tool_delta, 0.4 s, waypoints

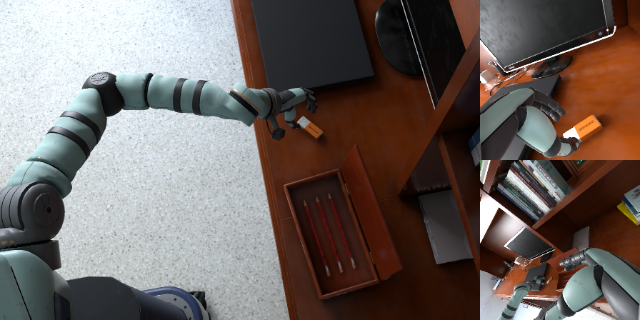R -74 851 -62, -33 9 94, 89 37 28, 81, tips 13 -10 103, 18 89 104, 3 90 105. L 18 1188 505, 27 95 -17, -66 5 -75, 38, tips 13 -15 104, 18 -65 105, 4 -66 105. Camera 1229, -10 94 32, 99 11 0

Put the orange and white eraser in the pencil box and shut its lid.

R500500500 L508502532500500502491t500496500i500505500m500505500
